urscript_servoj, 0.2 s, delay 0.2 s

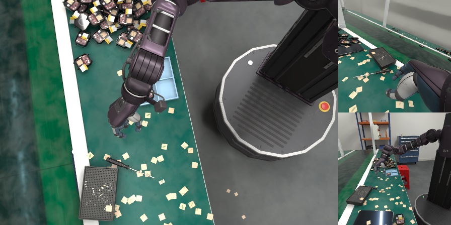R joints 18 61 -11 105 49 -67 60, 516 -352 72, 19 36 -91, 85 -53 -2, 14, tips 13 21 104, 13 58 105, 5 36 62, -8 34 55, -18 32 50. Torso joints 552. Camera 570 -198 895, -18 -12 -98, -55 84 0
servoj([0.3128, 1.0659, -0.1833, 1.8379, 0.8608, -1.1616, 1.0527])
rq_move(212)
set_thumb([0.013, 0.021, 0.104])
set_index([0.013, 0.058, 0.105])
set_middle([0.005, 0.036, 0.062])
set_ring([-0.008, 0.034, 0.055])
set_little([-0.018, 0.032, 0.050])
set_torso([0.552])

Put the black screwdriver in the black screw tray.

servoj([0.6130, 0.9406, -0.3746, 1.5805, 0.9678, -1.1722, 0.6256])
rq_move(223)
set_thumb([0.013, 0.022, 0.105])
set_index([0.013, 0.056, 0.106])
set_little([-0.018, 0.033, 0.050])
